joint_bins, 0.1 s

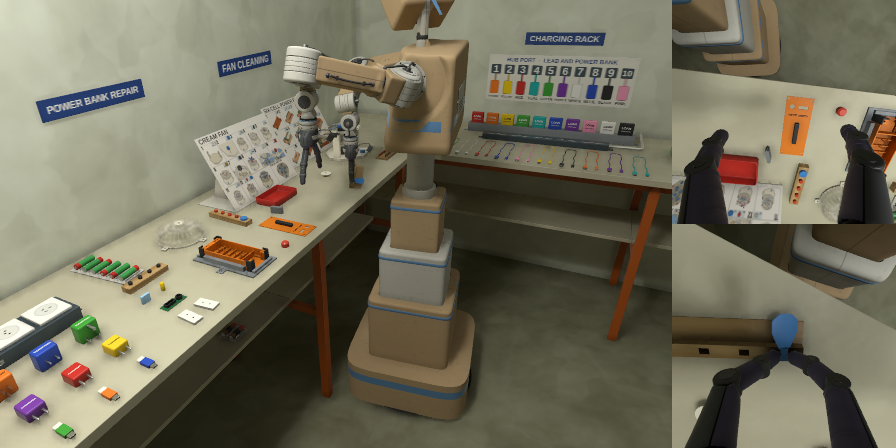R joints 83 4 -115 99 -65 -11 81, 297 -94 886, 0 0 -100, -23 97 0, 7, tips 0 -12 146, 0 12 147. L joints 114 43 -115 128 -72 8 82, 315 279 1049, 1 0 -100, 0 100 0, 126, tips 0 75 146, 0 -74 147. Torso joints 615. Base. Camera -251 1601 1587, 31 -84 -46, -94 -33 -4

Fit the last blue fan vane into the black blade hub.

130 129 130 131 126 129 130 0 128 128 128 128 128 128 128 128 128 128 128 128 128 255 128 128 128 128 128 128 128 128 128 128
